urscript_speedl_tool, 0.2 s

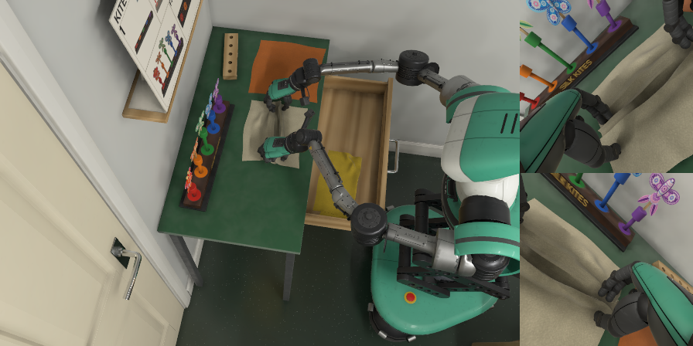R 32 1518 1015, 0 100 0, -100 0 7, 21, tips 15 28 124, 24 65 125, 6 64 125, -10 40 66, -22 39 60. L 18 1517 820, -1 100 -1, 96 1 -28, 37, tips 15 -20 125, 23 -73 126, 6 -73 126, -10 -40 67, -21 -39 60. Base. Camera 2293, -2 89 45, 100 2 0

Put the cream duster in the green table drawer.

speedl(in_tool([0.000, 0.000, 0.005, 0.00, 0.00, 0.00]), a=5) # right
rq_move(246) # right
set_thumb([0.000, 0.008, 0.001]) # right
set_index([0.000, -0.009, 0.001]) # right
set_middle([0.000, -0.008, 0.000]) # right
set_ring([0.000, 0.000, 0.000]) # right
set_little([0.000, 0.000, 0.000]) # right
speedl(in_tool([0.000, 0.000, 0.000, 0.00, 0.00, 0.00]), a=5) # left
rq_move(207) # left
set_thumb([0.000, -0.012, 0.003]) # left
set_index([0.000, 0.019, 0.003]) # left
set_middle([0.003, 0.015, 0.003]) # left
set_ring([0.000, 0.000, 0.000]) # left
set_little([0.000, 0.000, 0.000]) # left
set_base([0.000, 0.000, 0.00])
